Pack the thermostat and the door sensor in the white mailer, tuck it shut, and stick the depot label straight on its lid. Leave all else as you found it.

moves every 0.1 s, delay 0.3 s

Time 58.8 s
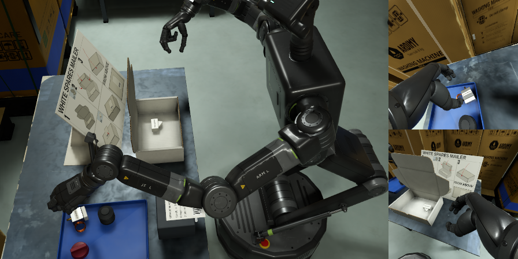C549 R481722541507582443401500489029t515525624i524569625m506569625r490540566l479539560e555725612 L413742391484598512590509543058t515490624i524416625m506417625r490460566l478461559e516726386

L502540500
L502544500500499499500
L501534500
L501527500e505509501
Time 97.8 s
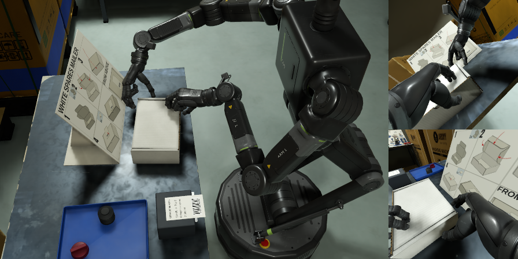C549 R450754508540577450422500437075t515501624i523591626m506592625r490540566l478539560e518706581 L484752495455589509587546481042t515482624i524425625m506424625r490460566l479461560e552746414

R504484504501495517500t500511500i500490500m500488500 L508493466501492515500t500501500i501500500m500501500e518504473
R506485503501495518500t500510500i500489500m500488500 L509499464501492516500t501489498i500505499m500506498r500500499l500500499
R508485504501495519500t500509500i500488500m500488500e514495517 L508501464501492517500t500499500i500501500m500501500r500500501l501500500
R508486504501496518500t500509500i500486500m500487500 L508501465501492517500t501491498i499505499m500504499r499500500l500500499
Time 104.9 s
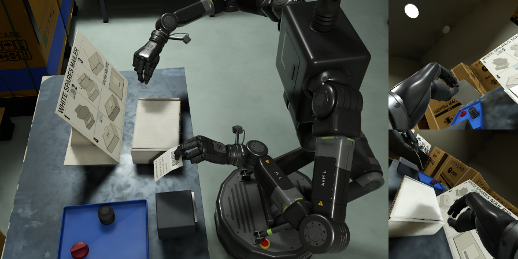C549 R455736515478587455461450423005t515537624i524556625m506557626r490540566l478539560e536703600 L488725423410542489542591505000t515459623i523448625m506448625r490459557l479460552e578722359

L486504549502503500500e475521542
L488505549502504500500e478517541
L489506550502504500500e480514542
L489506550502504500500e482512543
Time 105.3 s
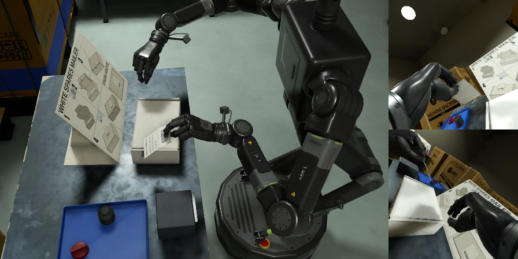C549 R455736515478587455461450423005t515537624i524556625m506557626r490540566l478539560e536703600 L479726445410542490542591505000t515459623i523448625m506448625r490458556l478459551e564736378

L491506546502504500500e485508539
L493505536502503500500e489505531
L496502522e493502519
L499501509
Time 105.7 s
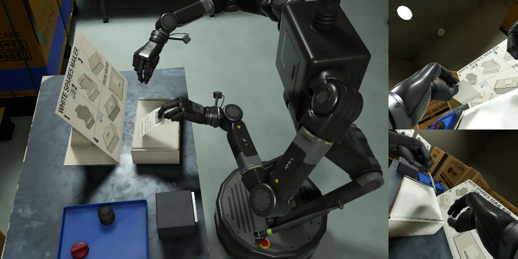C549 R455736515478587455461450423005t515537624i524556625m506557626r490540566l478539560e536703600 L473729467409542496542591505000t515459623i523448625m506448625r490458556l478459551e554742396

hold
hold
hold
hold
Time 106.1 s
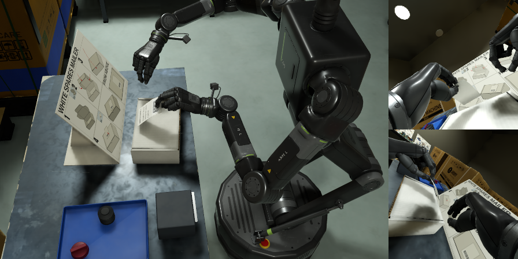C549 R455736515478587455461450423005t515537624i524556625m506557626r490540566l478539560e536703600 L470731478409542499542591506000t515459623i523448625m506448625r490458556l478459551e551744405

hold
L501498498
hold
Lt500486495r499499500
L501499499
hold
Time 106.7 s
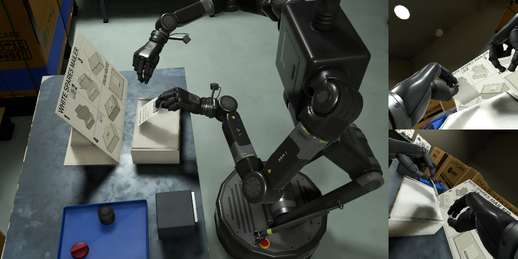C549 R455736515478587455461450423005t515537624i524556625m506557626r490540566l478539560e536703600 L470731478409542499542590506000t515459623i523448625m506448625r490458556l478459551e551744405

R501499498 L501500499
R503500488 L501503499500501500500
R504501476 L502508498
R506503464 L503513498500502500500
R508505456e483501487 L504516498
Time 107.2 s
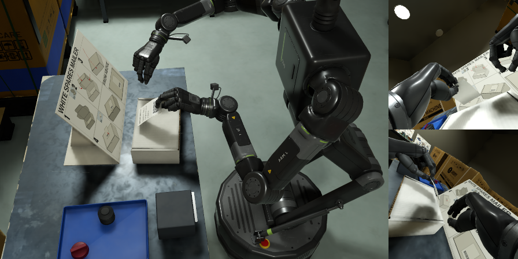C549 R455736514478587455460450423005t515537624i524556625m506557626r490540566l478539560e536703600 L471731478409542499542590506000t515459624i523448625m506448625r490457556l478459551e551744405

R508507451e479500483 L508518498
R508509451e478501481 L511518499
R508512454500502501500e481506479 L511518500
R509515457500504501500 L510518500
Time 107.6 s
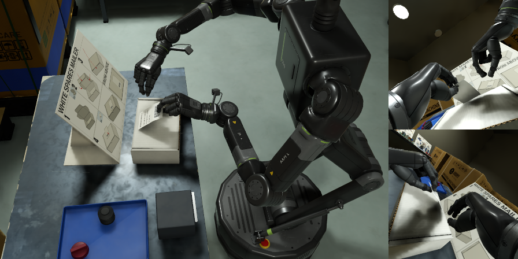C549 R458739498478587455461450423005t515537624i524556625m506557626r490540566l478539560e531704596 L472737477409542501542590504000t515459624i523448625m506448625r490457556l478459551e553744403

R507515470 L508515499
R504515485500502501500 L505512499
R502512495 L502507500
R502509499
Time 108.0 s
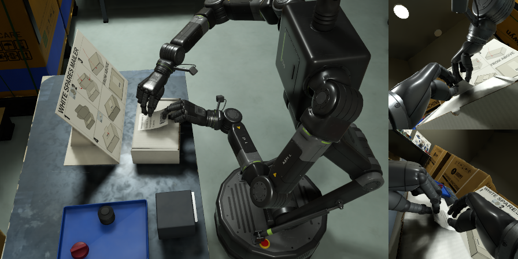C549 R461745479476587456459450424005t515537624i524556625m506557626r490540566l478539560e522707586 L476745477409542501542590504000t515459624i523448625m506448625r490457556l478459551e557746403

R501505500
Rt500498501
Rt501496502 L500499499
hold
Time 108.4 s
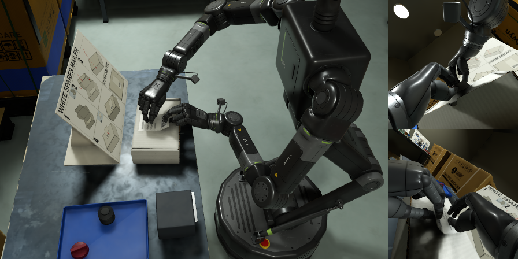C549 R462749478475586456458449425002t515539623i524556625m506557626r490540566l478539560e523712583 L477748477409543501543590504000t515459624i523448624m506448625r490457556l478459551e558747403

R501503499t501494503 L500498499t500489496i499504499m500505497
R501507499t501493502 L499496499t500496499i500501500m500502499
R501511499t501492502 L498494499t500501500i500499500m500499500
R501512499 L498492499500502499500t500501500m500499500
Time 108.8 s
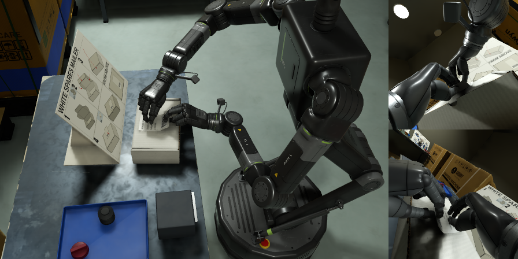C549 R462749478475586456458449425001t515540623i524556625m506557626r490540566l478539560e523712583 L477748477410543501543590504000t515459624i523448624m506448625r490457556l478459551e558747403

Rt500488504 L497492499500503496500t500501500i500498500m500498500
Rt500485504 L496490498498505492500t501501499i500497500m500497500
Rt500483505 L495488498497508489500t501504499i500493500m500492500r500501501l500501501e489490485
Rt500481505 L496486499497509487500t501506499i500492500m500491500r500500503e487487484
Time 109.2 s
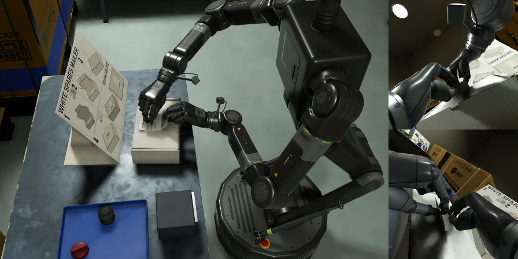C549 R462750478474586455458449425000t515545622i524556625m506557626r490540566l478539560e523713583 L476746477410544502544590503001t514463625i523448625m506447625r490457556l478459551e558746403

Rt500479505 L499486500497508488500t501506499i500493501r500501504l500501504e489488487
Rt500478505 L506485500i500495501r500502507e494493492
Rt501476505 L512485499t502500499l501501506
Rt501476504 L515485499500501499500t502498499r500500503
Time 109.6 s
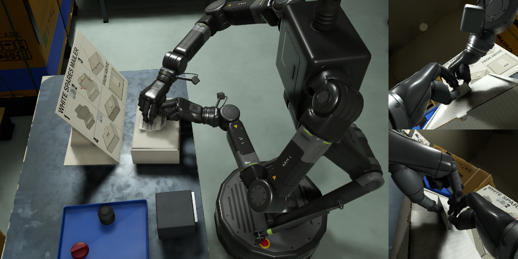C549 R462750477474586455459448425000t515544622i524556625m506557626r490540566l478539560e523713583 L474742477419558509558581495017t514471625i523440625m506439625r490458558l478459552e554743397

Rt497476504 L515484500t502496499r500500502l500500503
Rt491477503 L512487501t502493499r500500502l500500502
Rt489476503 Lt502490498
Rt487476503 Lt502489498
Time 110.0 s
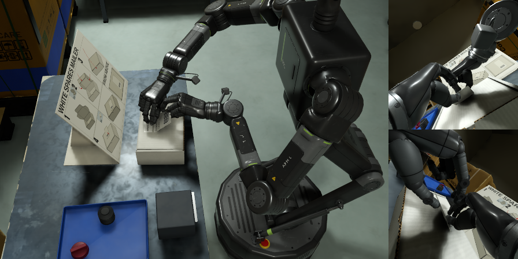C549 R462749477475586455458448425001t524540624i524556625m506557626r490540566l478539560e523713583 L478737477422562511561579492026t514478625i523437626m506437625r490459564l478461558e553741395

Rt486476503 Lt502488498
Rt484476503 L502497500501499500500t502488498
Rt483476503 L502497499506494500500t503488498
Rt482475502 L502497497512488500500
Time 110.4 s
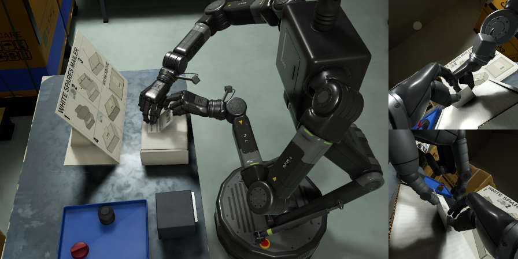C549 R462749477475586455458448425003t522539623i524556625m506557626r490540566l478539560e523713583 L480735477422561511561579492024t514476625i523437626m506437625r490460566l478461559e553741395

Rt482475502 L502496497514486500500t502490498
Rt481475502 L502496497514486501500e509512524
Rt482475502 L503497496515485501500t500493498e508511524
L502500496513486500500t499503501
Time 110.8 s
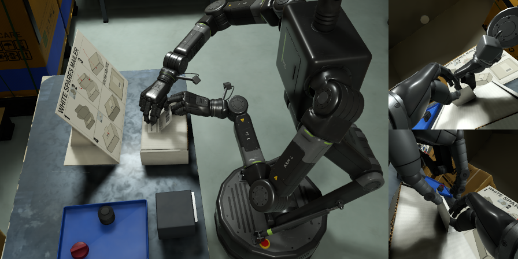C549 R463749476475586454458448425003t519538624i524556625m506557626r490540566l478539560e523713583 L480735476421560509561579507019t516470625i523437626m506437625r490460566l478461559e555744399

L500500498508491500500t498506501
Rt489474502 L498501499t498506501
Rt490474502
hold
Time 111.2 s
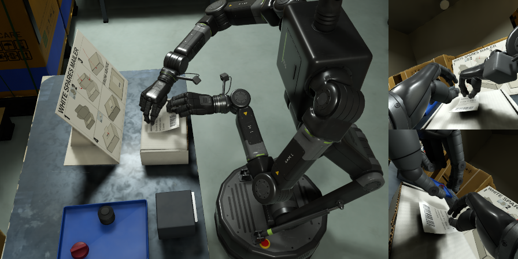C549 R463749476475585455459448425003t512539624i524556625m506557626r490540566l478539560e523713583 L482733475418558505556576534013t516465624i523437626m506437625r490460566l478461559e559748408

Rt491474502
Rt491474502
Rt492473502 L497500500
L496501500
Rt492473502
Rt493473503
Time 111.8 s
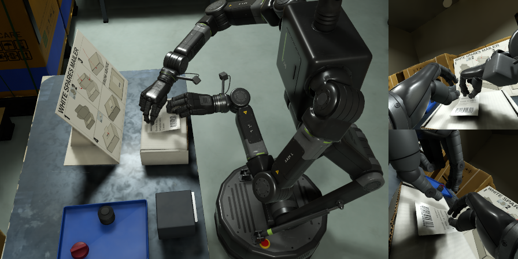C549 R463749476475585455459448425003t513539624i524556625m506557626r490540566l478539560e523713583 L481734475418557504555576535018t515470624i523437626m506437625r490460566l478461559e559749410

hold
hold
R497510501502499499500t493473503 L504503499498503499500
R495507500502497499500 L510507499494506499500
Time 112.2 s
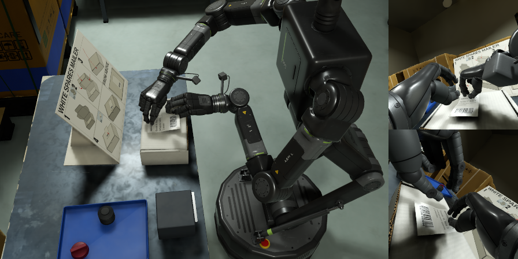C549 R462749476474585455459448425003t514538623i524556625m506557626r490540566l478539560e523713583 L481734475418557504555576535018t515470624i523437626m506437625r490460566l478461559e559749410

R492506500t494474503 L517511498491509499500
R491507501 L521513497489511499500
R493509502t491479501 L523514497487513499500
R495510502t490482501 L522514497488513499500e507491469
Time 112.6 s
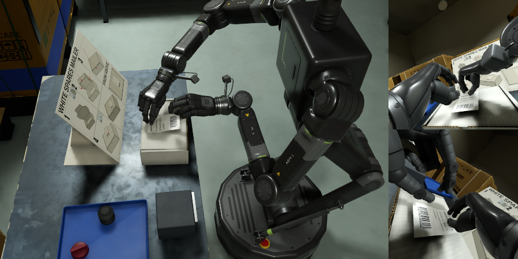C549 R462748476476586454460448424007t515534625i524556625m506557626r490540566l478539560e521711583 L484736475419558506558577527018t515470624i523437626m506437625r490460566l478461559e560749407

R497511503t489485500 L521518495489512499500e507490470
R500511503t489486500 L519523493490510500500e510491472
R503510503t488488500 L514532490494506500500e514494479
R505509502t489488501 L509538489e515496485
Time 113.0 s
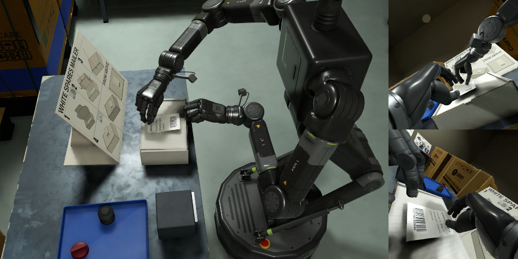C549 R460747476476586454460449424011t518530626i524556625m506557626r490540566l478539560e520709582 L495742474421561510561579502018t515470624i523437626m506437625r490460566l478461559e565747395

R506508502t491488501 L503532492
R507508503t493488502 L498522496
R509507503t496488502 L496511499
R511506503501500499500t500487503
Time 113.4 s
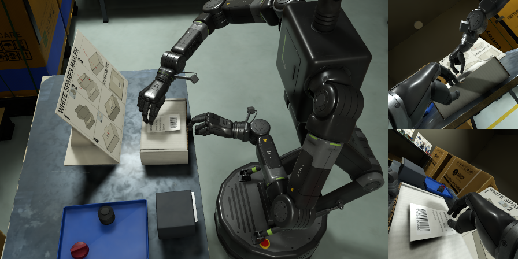C549 R462748476476586455460449424007t511534624i524556625m506557626r490540566l478539560e521710583 L501756470422562511561579492018t515470624i523437626m506437625r490460566l478461559e570744386

R513506502t503487503
R513506502t506488503
R514506501t508488503
R514506501t510489503 Lm501499501
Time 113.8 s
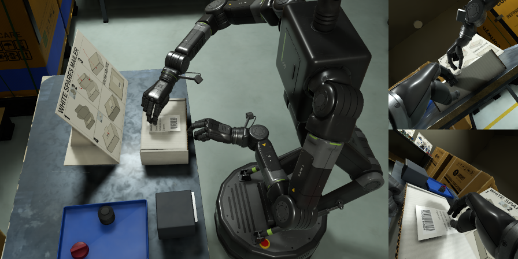C549 R466748476476586455461449424006t505536623i524556625m506557626r490540566l478539560e523712584 L500760470422562511561579492018t515470624i523437626m506437625r490460566l478461559e572744385

R515506500t510489503
R516506500t511489503
R516507500t511489503
R516506501 Lm500498500
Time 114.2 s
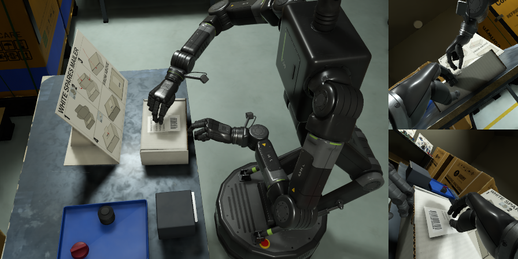C549 R471748477475586455461449424005t509536624i524556625m506557626r490540566l478539560e527714586 L500760470422562511561579492017t515470624i523437626m506438625r490460566l478461559e572744385

R516506501t507490502
R515505501t504490502
R514505500 Lm500497501
R513504500t501490502
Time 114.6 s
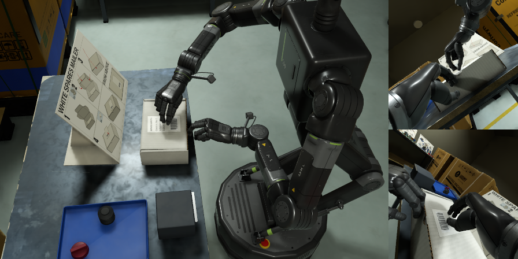C549 R477749477476586455460449424005t518536625i524556625m506557626r490540566l478539560e530717587 L500760470422562511561579492017t515470624i523437626m507438625r490460566l478461559e572744385

R512504501t500490502
R510504501t499491502
R506504500t499491502 Lm499497501
Rt499491502
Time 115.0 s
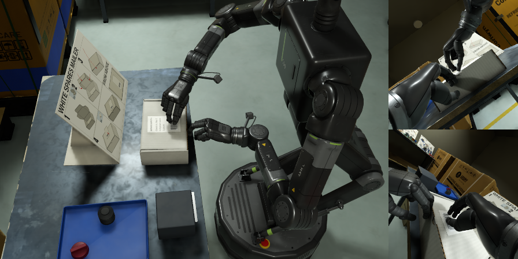C549 R483749477476586455460449424006t519536625i524556625m506557626r490540566l478539560e534720588 L500760470422562511561579492018t515470624i523437626m507437625r490460566l478461559e572744385

Rt499491501
Rt499492501 Lm500497501
R500502501t498492501 L500499498
R500492504 L505495491
R498481508t498489502i500504500m500504500 L508490481t500503500i500497500m500494500
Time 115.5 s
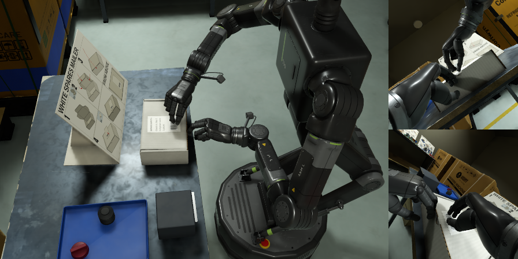C549 R485749477476586455460449424005t517536625i524556625m506557626r490540566l478539560e536721589 L500760470422562511561579492018t515470624i523437626m506437625r490460566l478461559e572744385

R496474518t499491500i500509500m500509500 L503484468500503500500t500509501i500491500m500492500
R495473529t500492499i500514500m500514500 L495479458500505501500t500514500i500486500m500488499e503464454
R494479539t500490499i500517501m500517500 L488478454501506502500t500513500i500487500m500490500e502456452
R493486546t500490499i500515500m500515500 L485478454501507502500e506453455
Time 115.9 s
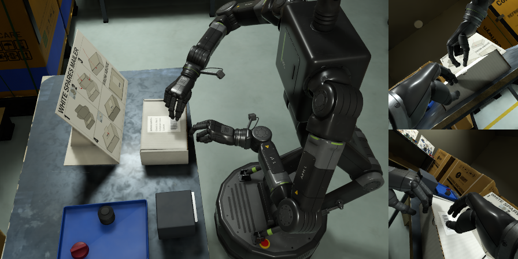C549 R484744480476586455460450423016t515527626i524558625m506558626r490540566l478539560e535718591 L502757464422562511561579491022t515471624i523435626m506432626r490460566l478461559e573742382

R492490548 L485478455501507502500m500497500e509452460
R492491548e523470522 L486479457501506502500
R492491548e527482517 L487482463500505502500
R493490548 L490486470500504501500
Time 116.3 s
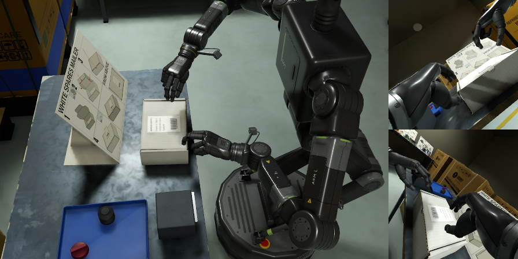C549 R481736497476586456460450423046t515516625i524577626m506577626r490540566l478539560e539702603 L497747445422560519558580486048t515485624i523421626m506421626r490460566l478461559e576724362

R494491541 L494491482
R495493532
R497496518
R498498506
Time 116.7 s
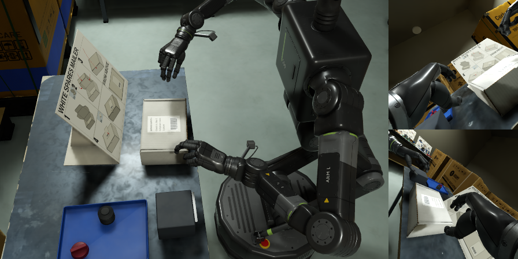C549 R477732518476586456460450423050t515514624i524579625m506580626r490540566l478539560e550692611 L493741430423558525556581483050t515485624i523421626m506420625r490460566l478461559e581707351

hold
hold
hold
hold
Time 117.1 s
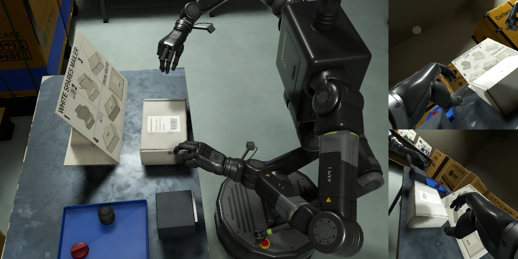C549 R476731525477586455460450423050t515514624i524579625m506580626r490540566l478539560e554689613 L492740430422558525555581483050t515485624i523421626m506420625r490460566l478461559e581706350

L501500500
hold
L501499500
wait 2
R497503489t500503500i500498500m500498500
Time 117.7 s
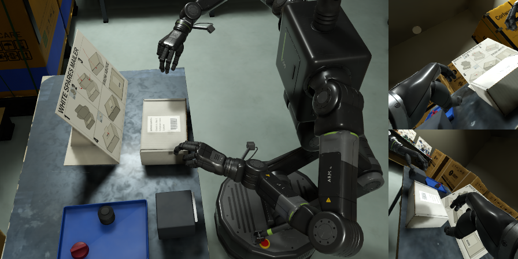C549 R476731524477586455460450423050t515514624i524579625m506580626r490540566l478539560e554689613 L493740430422558525555581483050t515485624i523421626m506420625r490460566l478461559e581706350

R494506476t500509500i500493500m500492500
R491509463t500513500i500488500m500488500
R488510456t500512500i500488500m500487500
R487511451t500511500i500488500m500487500
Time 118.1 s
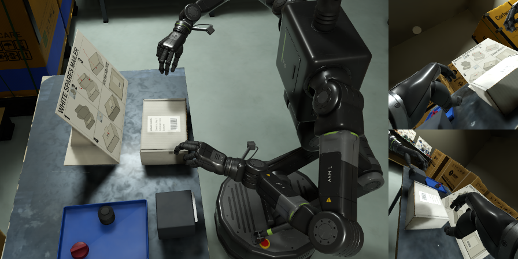C549 R476732521477586455460450423048t515515624i524578625m506579626r490540566l478539560e553690612 L493740430422558525555581483050t515485624i523421626m506420625r490460566l478461559e581706350

R487511451t500510500i500488500m500488500e462513475
R488512451t500506500i500495500m500494500
R488513452t500504500i500495500m500496500
R489516454500500500500t501503499m500497499
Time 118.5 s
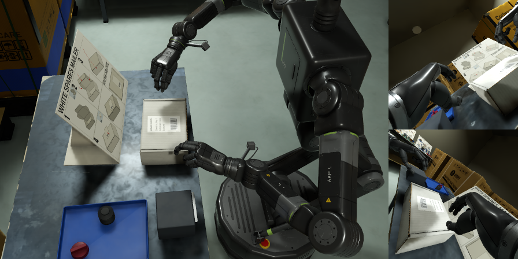C549 R471736502477587455460450423019t515530625i524564625m506563626r490540566l478539560e540698605 L493740430422558525556581483050t515485624i523421626m506420625r490460566l478461559e581706350

R490519458t502516494i498491497m500491496r500500498l501500498
R492519471t500504499i499498499m500498499r500500499l501500500
R495517487t501512496i499494498m500495497r500500498l500500498
R495512497t499493503i501503502m500504502r500500501l500500501
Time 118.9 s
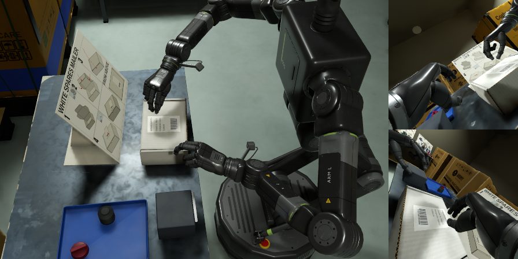C549 R466743481477587455460450423006t515536624i524557625m506557625r490540566l478539560e526706591 L493740430422558525556581483050t515485624i523421626m506420625r490460566l478461559e581706350

R494508500t500498501i500501501m500501501
R492503501t499494502i500503501m500504502
R491503501t499494502
R490502500t497492502
